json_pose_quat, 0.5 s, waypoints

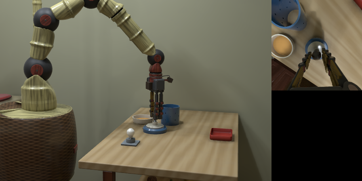R 568 137 965, 0 0 -100, 55 -84 0, 41. Camera 635 -1709 1404, -9 98 -17, 100 9 0
{"arm": {"position": [0.568, 0.137, 0.965], "rotation": [0.001, 0.958, 0.286, -0.001], "gripper": 0.041}}

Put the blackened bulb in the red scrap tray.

{"arm": {"position": [0.568, 0.137, 0.966], "rotation": [0.002, 0.972, 0.236, 0.000], "gripper": 0.030}}
